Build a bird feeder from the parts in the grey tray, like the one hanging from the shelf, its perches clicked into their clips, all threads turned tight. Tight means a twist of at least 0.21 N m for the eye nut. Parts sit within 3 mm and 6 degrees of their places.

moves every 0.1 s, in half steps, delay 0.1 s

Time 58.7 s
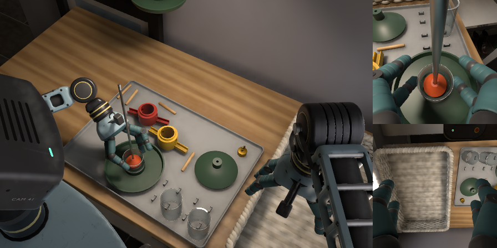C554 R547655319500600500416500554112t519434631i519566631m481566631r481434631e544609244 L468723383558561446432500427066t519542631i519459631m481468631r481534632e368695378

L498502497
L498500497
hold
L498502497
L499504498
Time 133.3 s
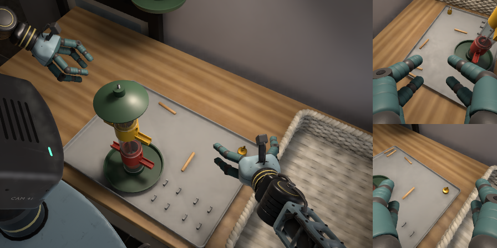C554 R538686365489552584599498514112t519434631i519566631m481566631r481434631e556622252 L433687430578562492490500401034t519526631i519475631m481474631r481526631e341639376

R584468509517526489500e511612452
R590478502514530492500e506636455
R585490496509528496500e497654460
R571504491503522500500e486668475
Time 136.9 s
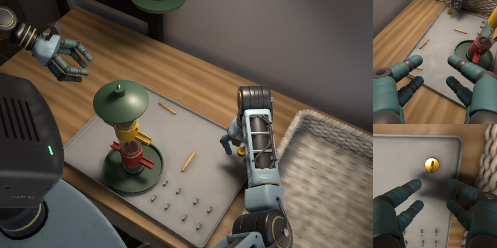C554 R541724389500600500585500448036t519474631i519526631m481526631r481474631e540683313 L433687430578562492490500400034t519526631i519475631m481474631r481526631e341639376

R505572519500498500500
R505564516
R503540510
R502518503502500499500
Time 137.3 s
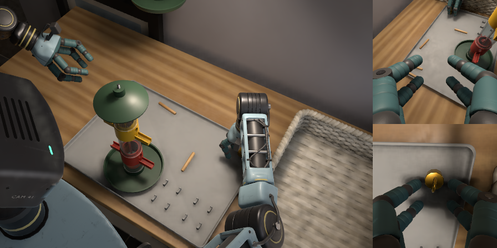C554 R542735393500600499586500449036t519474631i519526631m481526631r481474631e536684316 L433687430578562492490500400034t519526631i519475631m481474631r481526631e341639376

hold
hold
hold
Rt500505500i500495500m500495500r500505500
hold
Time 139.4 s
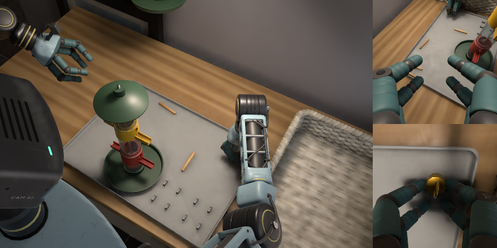C554 R542737393501600500586499449024t519481631i519522631m481516630r481484630e535684317 L433687430578562492490500400034t519526631i519475631m481474631r481526631e341639376

Rt500510497i500483495m500487496r500513496
R499490496500488500500t500508497i500485495m500492497r500508497 L505496486501506502500t500512500i500488500m500488500r500512500
R496472495500466500500t500506498i500487497m500498500r500502500 L515492466501514502500i500487500
R492454496501436502500t500503499i500494498m500506502r500494502e519480498 L527504439501530504500m500489500
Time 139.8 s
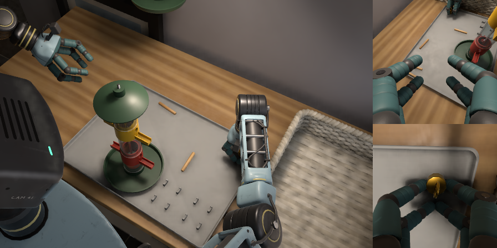C554 R542736393500600500587499450021t519483631i519521631m481507627r481493627e535684316 L433687430578562492489500401038t519528631i519473631m481473631r481527631e341639376

R484444492501408502500t500500501i500498500m500510503r500490503e522476499 L537528414501548504500t500504500
R477440490501392502500m500509503e523474497 L543558402501566504500
R470440490500384500500t500501500e519474498 L546580405500576503500t500501500
R466438488500384500500e518474501 L552598413501574502500e572656545
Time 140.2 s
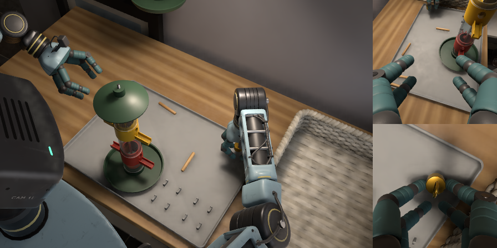C554 R539728392500600501600500495024t519481632i519521631m481514630r481486630e539681315 L438691417572564473465500406059t519537631i519463631m481462631r481537631e343648380

R460436487498384501500e517474502 L562610423501568502500e590636539
R459432486498386501500 L571618428501556502500e595616533
R458428484500386503500 L578620433501544502500
R455426484500388503500e516456508 L571610438501530502500
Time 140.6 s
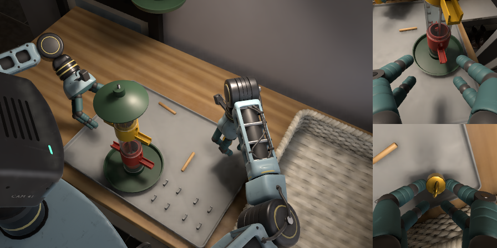C554 R533717391501600500580499560024t519481631i519522632m481517631r481483630e542676315 L448709403555564446430500428059t519538631i519462631m481462631r481537631e356673387

R452424484501390502500e523438507 L558590444501518502500
R449422483500392500500e524420509 L537560457503510500500
R449420483498392501500e518420511 L519530473
R448416484498394501500e513418510
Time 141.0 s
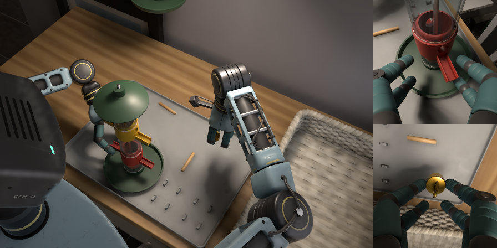C554 R525705388501600501526499596024t519481631i519522632m481517631r481483630e546667316 L458726394546564439420499439059t519538631i519462631m481462631r481537631e367684387

R448414484498396501500e505416514
R445412484500396503500e501416512
R444412482500398503500e494418515 Le503502500
R442410484500398503500e487416515
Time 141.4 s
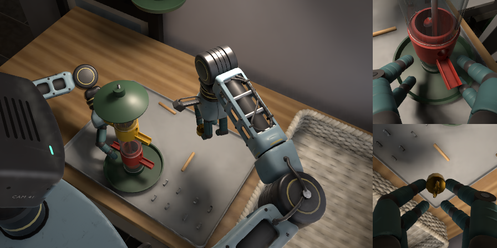C554 R516691386501600501465500594024t519481631i519522632m481517631r481483630e548653318 L459728392546565439420500440059t519538631i519462631m481462631r481537631e368685387

R441410485500398500500e482424513
R439410486500400500500e475420514
R438410484500400500500e471420512
R435412484500400503500e465424514
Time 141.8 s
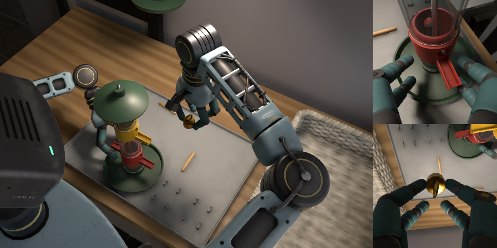C554 R506676383500600501417500556024t519481631i519522632m481517631r481483630e545639320 L459728392546565439420500440059t519538631i519462631m481462631r481537631e368685387

R435414484500400503500e461426512
R433416485500400503500e456432511
R430418488500400500500e448432512
R426422489500400500500e443434511
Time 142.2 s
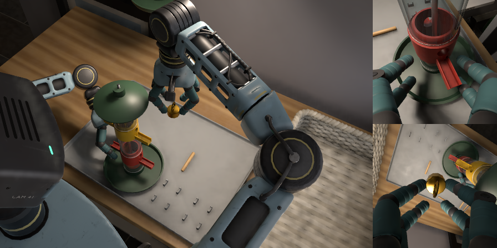C554 R494661381500600500400500500024t519481631i519522632m481517631r481483630e539626322 L459728392546565439420500440059t519538631i519462631m481462631r481537631e368685387

R423426488501400502500e440444513
R422430489501400502500e437448510
R420436491501398502500e432458514
R420442493501396502500e428458512
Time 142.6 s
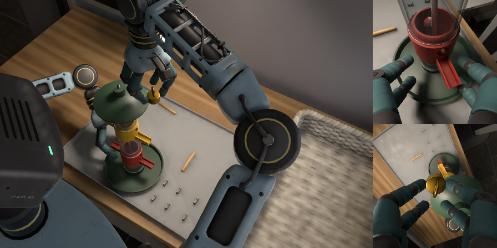C554 R481648380500600499417500444024t519481631i519522632m481517631r481483630e529616324 L459728392546565439420500440059t519538631i519462631m481462631r481537631e368685387

R420450493501394502500e427468513
R421458495501392502500e430476513
R425468494503388500500e433482511
R434484495503386500500e444492512
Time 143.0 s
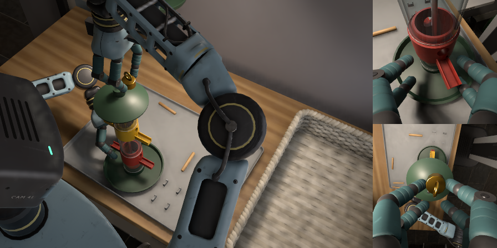C554 R467639379500600499467499406024t519481631i519522632m481517631r481483630e516609326 L459728392546565439420500440059t519538631i519462631m481462631r481537631e368685387

R448506494501388502500e464508515
R464528495501404502500e486520518
R482546496501430502500e505526516 L502500499
R492544496501458502500
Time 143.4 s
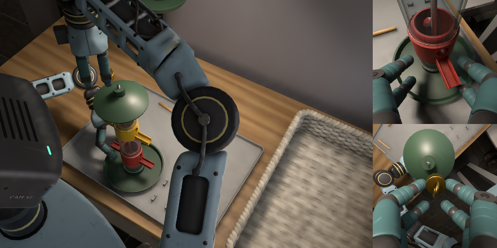C554 R457639379500600499531499405024t519481631i519522632m481517631r481483630e509609328 L459728392546565439420500440059t519538631i519462631m481462631r481537631e368685387

R499528496
hold
hold
hold
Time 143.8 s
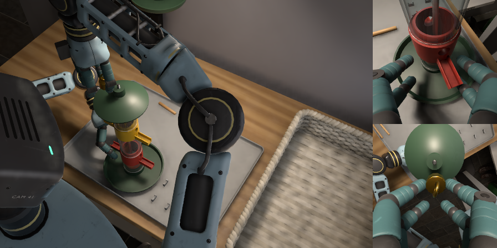C554 R456645379500600500548500412024t519481631i519522632m481517631r481483630e511612330 L459728393546565439420500440059t519538631i519462631m481462631r481537631e368685387

hold
hold
hold
L500498497
R502500496
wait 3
R514498505 L504512495
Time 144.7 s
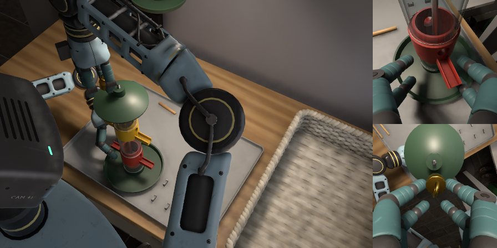C554 R456645379500600500548500412024t519481631i519522632m481517631r481483630e511612330 L459728393546565439420500440059t519538631i519462631m481462631r481537631e368685387

R525498513 L507524492
R535504519 L507528492
R533508517 L505524496
R523508510 L502516499
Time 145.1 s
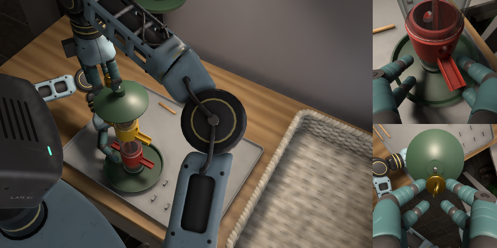C554 R459645381500600500548500412024t519481631i519522632m481517631r481483630e512613330 L460731392546564439420500440059t519538631i519462631m481462631r481537631e369686387

L500510497500500500500
hold
L499502496
L500502497r500501500
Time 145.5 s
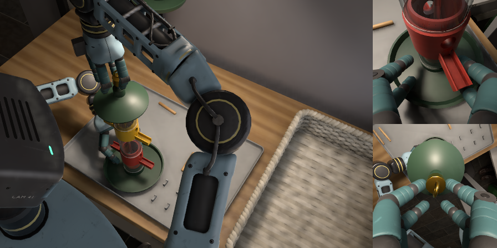C554 R462647383500600500548500412024t519481631i519522632m481517631r481483630e513614330 L460733392546564439420500440059t519538631i519462631m481462631r481537631e370687386

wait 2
Lr500502500
R500500497
hold
R502502496
R502504496
hold
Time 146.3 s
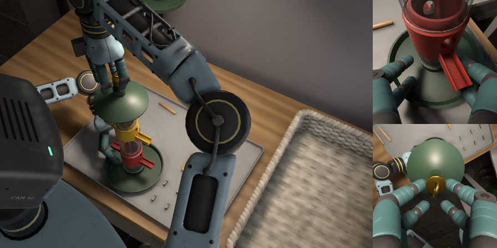C554 R462647383500600500548500412024t519481631i519522632m481517631r481483630e513614330 L460733392546564439420500440059t519538631i519462631m481462631r481537631e370687386

R500504497 Lr500502501
hold
R500504497 Lr500503501
hold
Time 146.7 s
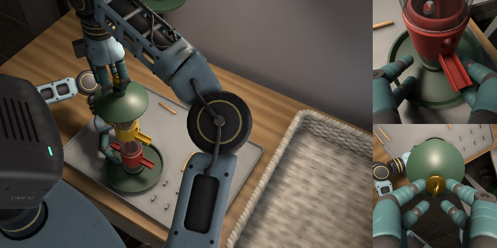C554 R462648383500600500548500412024t519481631i519522632m481517631r481483630e514615330 L460733392546564439420500440059t519538631i519462631m481462631r481537631e370687386

R500504497 Lr500503500
hold
R500504497t500502499m500499500
R500498497r500501500 L500498497r500503500
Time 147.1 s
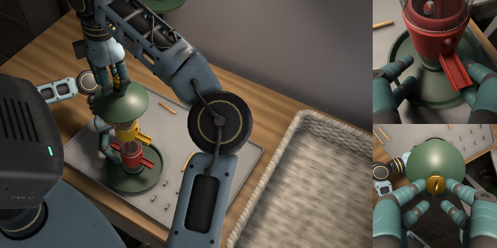C554 R462648383500600500548500412024t519482631i519521632m481517631r481483630e514615330 L460733392546564439420500440059t519538631i519462631m481462631r481538631e370687387

hold
hold
hold
hold
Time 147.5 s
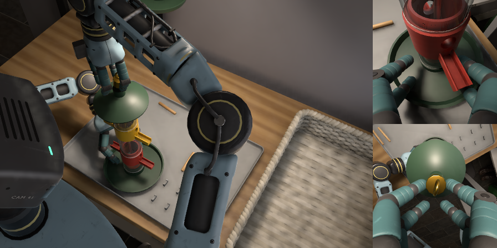C554 R462648383500600500548500412023t519482631i519522632m481516631r481484630e514615330 L460733392546564439420500440059t519538631i519462631m481462631r481540631e370687387

Lr500499500
Ri500496499 Lr500498500
Rt500503499i500495499m500498499r500502500
R499500496
R498500494
hold
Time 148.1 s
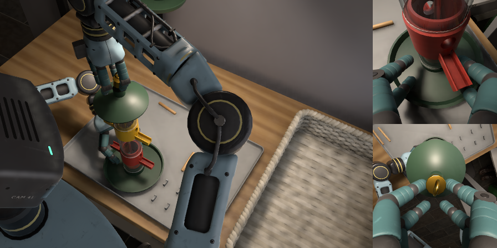C554 R462648383500600500548500412023t519482631i519521632m481515630r481485630e514615330 L460733392546564439420500440059t519538631i519462631m481462631r481539631e370687387

R501502494i500496499m500501500r500499500
Rt500502500
R502504496i500497499
R500504497r500499500
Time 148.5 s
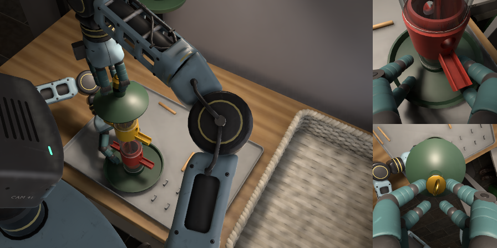C554 R462649382500600500548500412023t519482631i519521632m481515630r481485630e514615330 L460733392546564439420500440059t519538631i519462631m481462631r481538631e370687386

R500504497
hold
R502502496t500501499m500501500r500499500
hold
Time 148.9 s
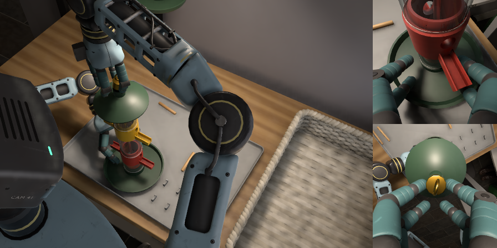C554 R462649382500600500548500412023t519482631i519522631m481515630r481485630e514615330 L460733392546564439420500440059t519538631i519462631m481462631r481538631e370687386

Rm500501501
Rt500504500i500494499m500498500r500502500
R500500497t500507498i500490497m500492498r500508498
Rt500508498i500488497m500491497r500509497
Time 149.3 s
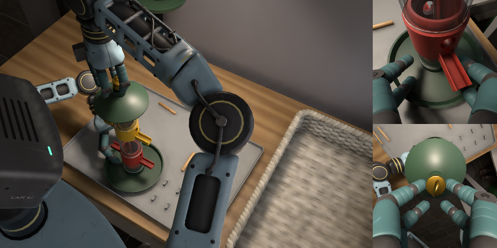C554 R462650382500600500548500412023t518482631i519521631m481516631r481484630e514616330 L460733392546564439420500440059t519538631i519462631m481462631r481538631e370687386

Rt500506498i500491497m500496498r500504498
Rt500504499i500492498m500501500r500499500
Rt500503499i500495498m500504501r500496501
R499498496t500502499i500495499m500504502r500496502
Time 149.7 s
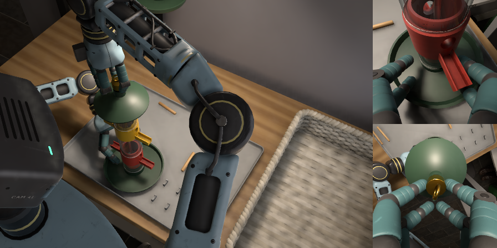C554 R462650383500600500548500412021t518483631i519520631m481510628r481490628e514616330 L460733392546564439420500440059t519538631i519462631m481462631r481538631e370687387

R498498494i500496499m500504501r500496501
Ri500496499m500503501r500497501
Rt500502500i500497499
hold
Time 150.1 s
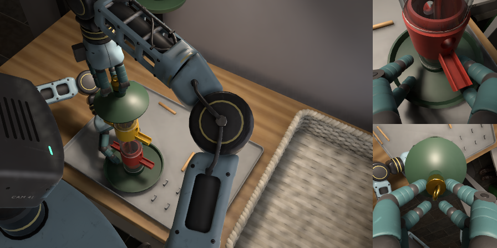C554 R462650382500600500548500412022t518482631i519521631m481514630r481486630e514616330 L460733392546564439420500440059t519538631i519462631m481462631r481538631e370687387

Rt500503499i500495499m500499500r500501500
Rt500503499i500496499m500500501r500500501
Rt500502499m500501500 L500500497
Ri500497499r500499500 L500504497
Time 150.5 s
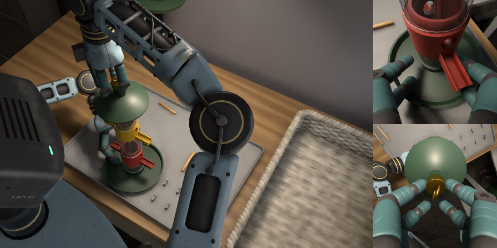C554 R462650382500600500548500412022t519482631i519521631m481514630r481486630e514615330 L460733392546564439420500440059t519538631i519462631m481462631r481538631e370687386

Rm500501500r500499500 L500508497
Rt500502500 L500512497
hold
Rt500503499i500496499m500499500r500501500 Lr500499500
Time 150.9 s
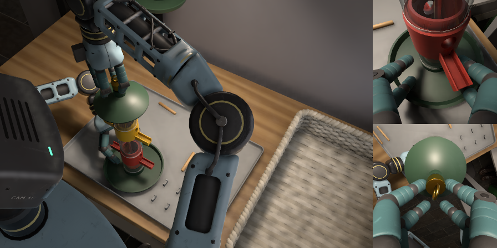C554 R462650382500600500548500412023t519482631i519521631m481515630r481485630e514615330 L460733392546564439420500440059t519538631i519462631m481462631r481539631e370687386

Ri500497500r500501500 L499510498
Rt500503499m500500501r500499500
Rm500501500r500499500
Lr500498500
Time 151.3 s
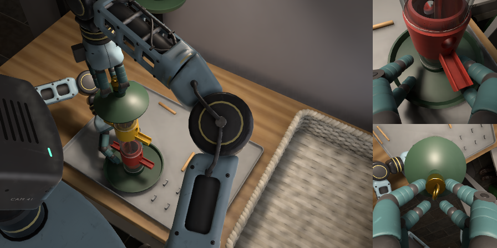C554 R462650382500600500548500412023t519482631i519521632m481515630r481485630e514616330 L460733392546564439420500440059t519538631i519462631m481462631r481539631e370687387

hold
Ri500498499
hold
R501500502500518500500r500499500 Lr500498501
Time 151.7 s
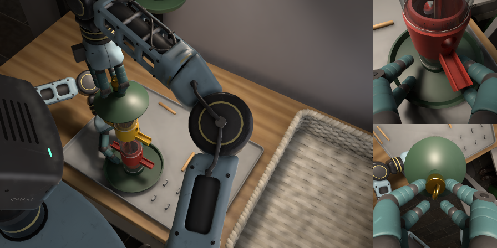C554 R462650382500600500548500412023t519481631i519521632m481516630r481485630e514616331 L460733392546564439420500440059t519538631i519462631m481462631r481539631e370688386

R499500508500562500500
R498498517499606498500i500497499r500501500e480486497
R500498520499634498500m500499500e476482495 Lr500497501
R504498522500644500500i500496499e478480494
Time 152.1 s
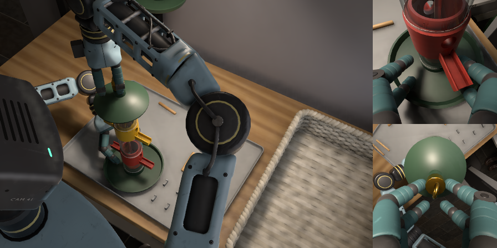C554 R461650383500600500520500402023t519481631i519521631m481516630r481484631e513615331 L460733392546564439420500440059t519538631i519462631m481462631r481539631e370687387

R509498521500648500500e484484495
R515498519500648500500e488484494
R517498515500648500500i500497499r500499500e491484492
R518498511499646498500m500501500e493484490
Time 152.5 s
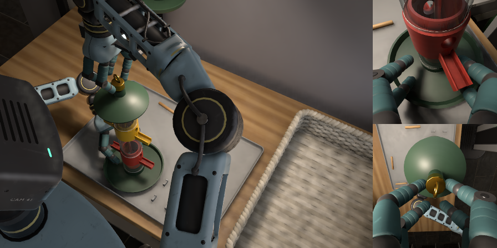C554 R462650387500600500438500421023t519481631i519521631m481515630r481485630e510612330 L460733392546564439420500440059t519538631i519462631m481462631r481538631e370687387

R522498509500646500500e499482488 Lm500500501r500497500
R522498503500646500500e503480485
R523498497500648500500e507478482
R523498490500648500500m500499500r500501500e508476481
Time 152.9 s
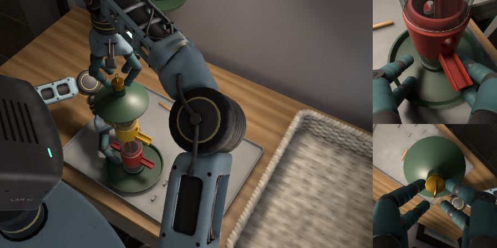C554 R466650389500600500400500496024t519481631i519521631m481516630r481484630e509609327 L460733392546564439420500440059t519538631i519462631m481462631r481538631e370687387

R520498487498648501500t500504499i500496499m500498500r500502500e507474477
R518498484498646501500i500495499e505470474
R513498480498646501500t500505499e499468473
R509498478497646500500i500497500e499470473
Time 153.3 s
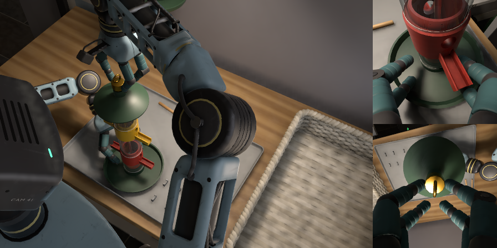C554 R469650387500600501434499575024t518480632i519521631m481514630r481486630e511604323 L460733392546564439420500440059t519538631i519462631m481462631r481539631e370687387

R505498476498648501500t500504499m500501500r500499500e503478478
R499498476498648501500e507486482
R493500478500648500500e505490486
R490498480499646498500m500501500r500499500e504494492 Lm500500499
